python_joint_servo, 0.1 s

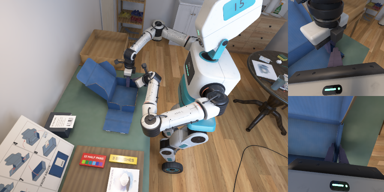R joints 97 25 -107 89 97 -76 64, 490 -107 26, 1 0 -100, -4 -100 0, 17. L joints 76 25 -89 120 39 -58 66, 447 -97 86, 48 -58 -66, -67 -72 15, 0. Torso joints 349. Base. Camera 398 709 826, -3 -67 -74, -99 -8 11
right.servo_j([1.698, 0.439, -1.875, 1.556, 1.688, -1.322, 1.121])
right.gripper.move(0.017)
left.servo_j([1.322, 0.434, -1.561, 2.088, 0.673, -1.019, 1.150])
left.gripper.move(0.000)
torso.move(0.349)
base.move(0.000, 0.000, 0.000)

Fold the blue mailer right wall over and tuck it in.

right.servo_j([1.694, 0.433, -1.875, 1.541, 1.694, -1.325, 1.111])
right.gripper.move(0.016)
left.servo_j([1.334, 0.407, -1.573, 2.057, 0.725, -1.045, 1.133])
torso.move(0.348)
